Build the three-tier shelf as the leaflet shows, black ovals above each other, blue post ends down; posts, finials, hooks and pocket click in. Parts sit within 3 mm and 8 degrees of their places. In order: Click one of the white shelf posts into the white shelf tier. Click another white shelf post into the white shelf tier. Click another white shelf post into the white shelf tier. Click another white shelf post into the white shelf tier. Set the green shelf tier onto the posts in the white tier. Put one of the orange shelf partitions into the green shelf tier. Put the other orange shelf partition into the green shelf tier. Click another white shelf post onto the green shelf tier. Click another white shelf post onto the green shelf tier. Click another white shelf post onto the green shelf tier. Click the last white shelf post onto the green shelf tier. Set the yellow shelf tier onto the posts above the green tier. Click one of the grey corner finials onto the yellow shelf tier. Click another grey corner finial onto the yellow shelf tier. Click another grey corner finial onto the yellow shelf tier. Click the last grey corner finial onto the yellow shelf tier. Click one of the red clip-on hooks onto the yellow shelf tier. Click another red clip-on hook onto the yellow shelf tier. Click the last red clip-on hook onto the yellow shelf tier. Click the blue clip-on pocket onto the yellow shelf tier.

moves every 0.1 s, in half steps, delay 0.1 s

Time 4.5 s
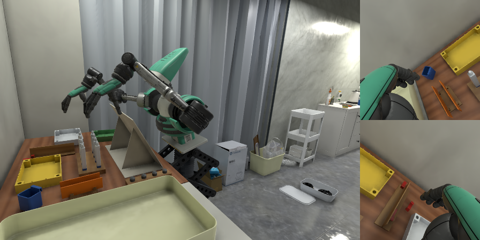C515 R360561515501600500414501450096t515488623i521606624m504606625r487607622l472604602e387552603 L426545436500600500587500550096t515512623i521394624m504394625r487393622l472396602e513542420

hold
Rm500498500
Ri498500500m500481499r500489501l500498501
Ri496500500m500456485r500458494l502476507
Ri495500500m502444462r502436467l506446496
Rm502457456r503448447l507438468
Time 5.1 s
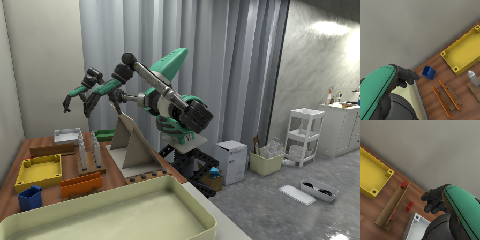C515 R360561515501600500414501450087t515488623i518605624m504574618r487579621l473591608e387552603 L426545436500600500587500550096t515512623i521394624m504394625r487393622l472396602e513542420

Ri498500500m502481468r502476454l504461454
Rm501495486r501496475l502487462
Rm500499494r500500493l500501483
Ri499499500m500500495r500500497l501500495
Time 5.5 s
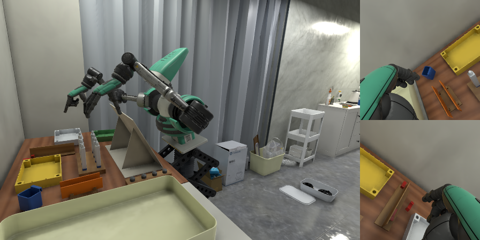C515 R360561515501600500414501450071t515488623i516605624m506543579r490540569l478539563e387552603 L426545436500600500587500550096t515512623i521394624m504394625r487393622l472396602e513542420

R508508488t500506501i499494501l501500498
R520520467t500511501i500489501r500500499
R530534446t500512501i500486501l500500499
R538546429t500513500i500487500
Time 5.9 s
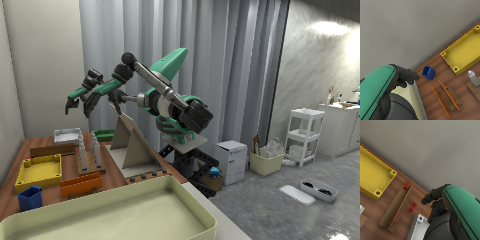C515 R363564511501600500414501450059t515496624i515596625m506544574r490540567l479539560e386552602 L426545436500600500587500550096t515512623i521394624m504394625r487393622l472396602e513542420

R540552424499502502500t500513500i500487500
R541554422t500513500i500488500
R534548432t500514500i500487500 L502498501
R526540446t500512500i500488500
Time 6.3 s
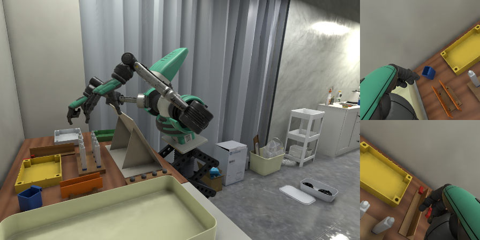C515 R371574496500600500413500450036t515511624i515580625m506544574r490540566l479539560e385555590 L426545436500600500587500550096t515512623i521394624m504394625r487393622l472396602e513542420

R514526467t500510500i500495500
R506512487t500507500i500495500
Rt500502499i500494499r500500499
Rt501516496i502478495m500500497r500500497l500501498
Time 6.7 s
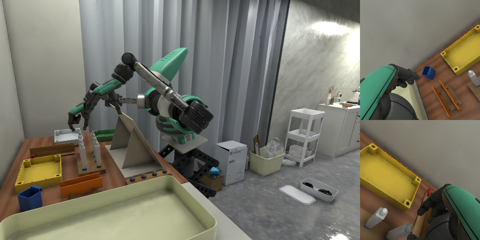C515 R373579490500600500413500450020t515523624i515572625m506543574r490540566l479539560e385556584 L426545436500600500587500550096t515512623i521394624m504394625r487393622l472396602e513542420

R500498500500502500500t500499500i500499500m501500500r500501500l501500500
Rt501514497i502489497m500500499r500501499l501500499
Rt500494502i499511503m500500502r500500501l500500501
R501502503t500496501r500500501
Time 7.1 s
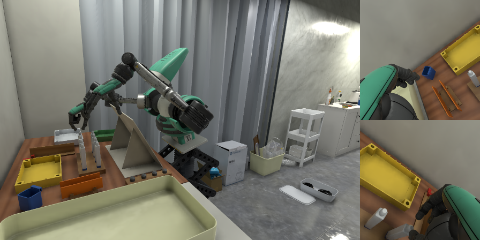C515 R373579490500600500413500451005t516531623i517560623m506543573r490540565l479539559e385556584 L426545436500600500587500550096t515512623i521394624m504394625r487393622l472396602e513542420

R501512503t499492502l500500501
R503522504500502500500i499503500
R504528502
R503526499
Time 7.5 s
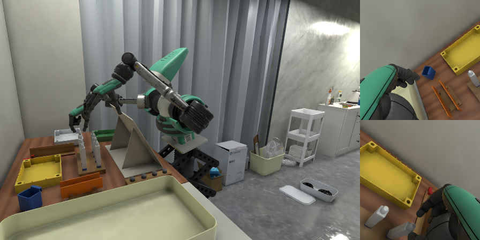C515 R373582491500600500412500452017t515525624i515569626m506543574r490540566l479539560e385557584 L426545436500600500587500550096t515512623i521394624m504394625r487393622l472396602e513542420

hold
R500504500
Rt500502500
Rt500506500i500495500
hold
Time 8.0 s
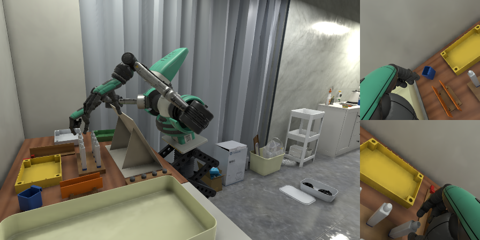C515 R373585491500600500412500452016t515525624i515569625m506543574r490540566l479539560e385559585 L426545436500600500587500550096t515512623i521394624m504394625r487393622l472396602e513542420

Rt500505500
Rt500504500i500495500
Rt500504500i500495500
Rt500504500i501495500
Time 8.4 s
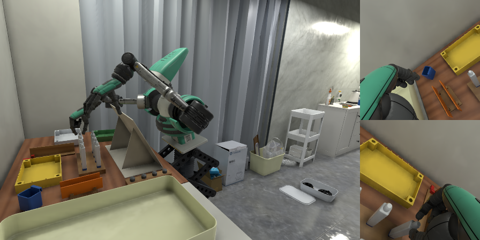C515 R373585491500600500412500452007t515531624i515563625m506543574r490540566l479539560e385559585 L426545436500600500587500550096t515512623i521394624m504394625r487393622l472396602e513542420

Rt500504500i501495500
Rt500504500i501495500
Rt500501500
Rt500504498i500496498m500500499r500500499l500500499
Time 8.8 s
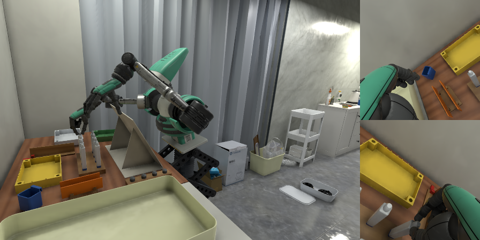C515 R373585491500600500412500452001t515534625i516558626m506543574r490540566l479539560e385559585 L426545436500600500587500550096t515512623i521394624m504394625r487393622l472396602e513542420

Rt501509497i501492497m500500497r500500497l500500497
Rt501512496i501491496l501500497
Rm500500497r500500497
Ri502490497m500500497r500500497l501501498
Rt501511497m500500497l501500498
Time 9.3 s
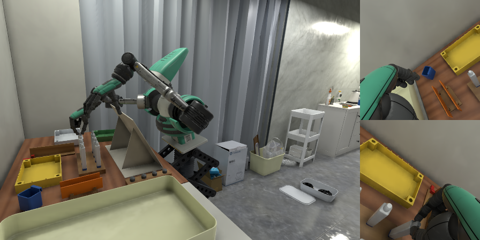C515 R373585491500600500412500452000t515535624i516557625m506544571r490540563l479539557e385559585 L426545436500600500587500550096t515512623i521394624m504394625r487393622l472396602e513542420

Rm500500497r500500497l500500498
Ri501489496m500500497r500500497l500500498
R502494501t501512496m500500497l500500498
R502474501m500500497r500501497l500501498
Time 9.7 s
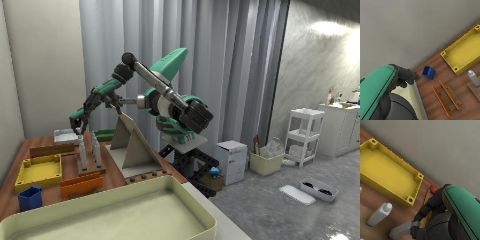C515 R373585491500600500412500452000t515536624i516557626m506544568r490540560l479540554e385559585 L426545436500600500587500550096t515512623i521394624m504394625r487393622l472396602e513542420

R499456506500502500500i502488496m500500497l500501498
R490452526500512500500m500500497
R480460552500522500500i502488495m500501498r499501499l500501499
R468460578500530500500
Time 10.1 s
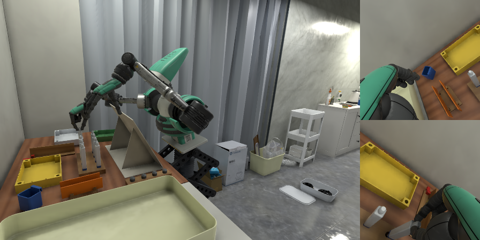C515 R373578493500600500411500455000t515536624i516557625m507544564r490541557l479541552e385556585 L426545436500600500587500550096t515512623i521394624m504394625r487393622l472396602e513542420

R459458596500536500500t502513496i503487495m500501499r500501499l500501499
R453458604500540500500t502514495i502487495r500501499e506474562
R451458605500542500500e512456568
R447458603501542498500r500501499e516454565
